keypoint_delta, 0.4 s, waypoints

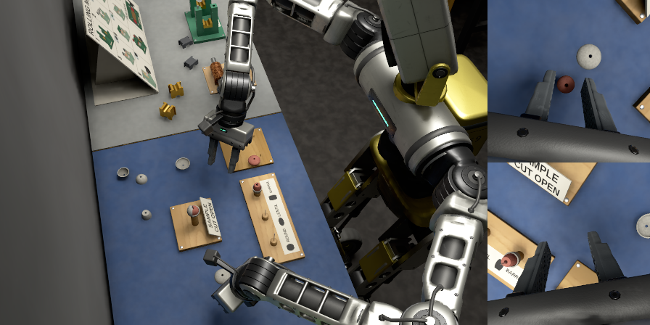R -55 1031 728, -17 93 -34, -89 1 46, 44. L -36 1063 425, -31 91 28, 68 0 73, 31. Base. Camera 1119, 0 82 58, 100 0 0

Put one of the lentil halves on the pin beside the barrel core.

R399537557483495491489495501 L500500500 B500500500
